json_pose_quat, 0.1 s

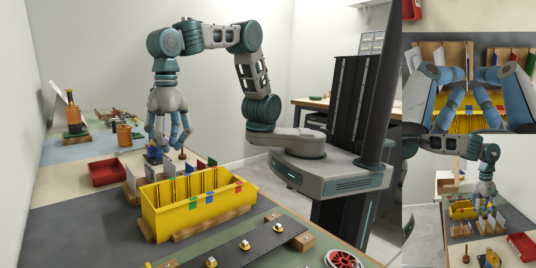R 576 78 985, 0 0 -100, -87 49 0, 26, tips 0 -23 158, 23 0 157, 0 23 157, -23 0 157. Base. Camera 644 684 1188, -25 -93 -28, -97 26 -1
{"arm": {"position": [0.576, 0.078, 0.985], "rotation": [0.000, -0.507, 0.862, -0.002], "gripper": 0.026, "thumb": [0.000, -0.023, 0.158], "index": [0.023, 0.000, 0.157], "middle": [0.000, 0.023, 0.157], "ring": [-0.023, 0.000, 0.157]}, "base": [0.000, 0.000, 0.000]}

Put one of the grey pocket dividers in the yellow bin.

{"arm": {"position": [0.576, 0.080, 0.969], "gripper": 0.027, "thumb": [0.000, -0.023, 0.157]}}
